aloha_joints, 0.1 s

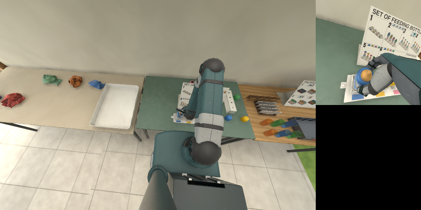R joints 5 66 132 -49 32, 416 -1 133, 0 32 -95, 85 -50 -17, 58, tips 15 11 125, 24 84 126, 6 84 125. Torso joints 924. Base. Camera 4 178 1037, 46 4 -88, 9 -100 0
[0.090, 1.143, 2.307, -0.849, 0.557, 0.61, 0.015, 0.011, 0.125, 0.024, 0.084, 0.126, 0.006, 0.084, 0.125, 0.924, 0.000, 0.000, 0.000]

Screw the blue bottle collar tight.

[0.049, 1.089, 2.274, -0.701, 0.095, 0.61, 0.015, 0.010, 0.125, 0.024, 0.084, 0.126, 0.006, 0.084, 0.125, 0.924, 0.000, 0.000, 0.000]
